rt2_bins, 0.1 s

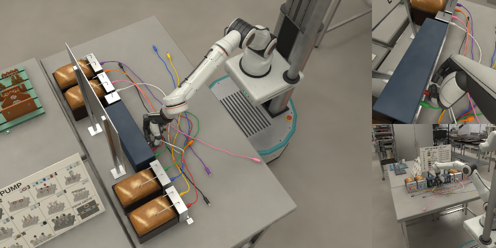R 787 196 48, 36 40 -84, -2 -90 -44, 0, tips 24 52 154, 26 78 156, 9 64 89, -15 61 79, -31 59 72. Base. Camera 1111 931 1583, -29 -42 -86, -86 51 4

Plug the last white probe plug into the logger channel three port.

0 126 128 128 128 126 126 255 128 126 129 128 130 129 128 128 128 128 128 128 128 128 128 128 128 128
